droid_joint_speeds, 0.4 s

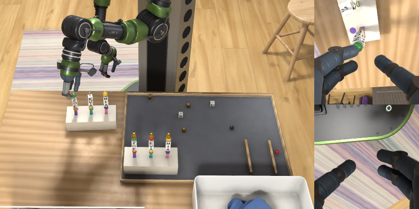R joints -20 -12 37 14 -64 10, 73 -199 505, 0 0 -100, 100 0 0, 27, tips 0 -23 145, 12 22 147, -12 22 147. L joints -10 17 104 -17 -85 -146, 604 149 1000, 3 -11 -99, 90 45 -3, 21, tips 0 19 146, 12 -19 147, -12 -19 147. Torso joints 684. Base. Camera 1283 1043 2102, -54 -42 -73, -63 78 2

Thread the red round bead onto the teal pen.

[0.00, 0.00, 0.00, 0.00, 0.00, 0.00, 0.78, 0.000, 0.000, 0.000, 0.000, 0.000, 0.000, 0.000, 0.000, 0.000, 0.18, 0.03, -0.03, 0.10, -0.01, 0.55, 0.84, 0.000, 0.000, 0.000, 0.000, 0.000, 0.000, 0.000, 0.000, 0.000, 0.000, 0.000, 0.000, 0.000]
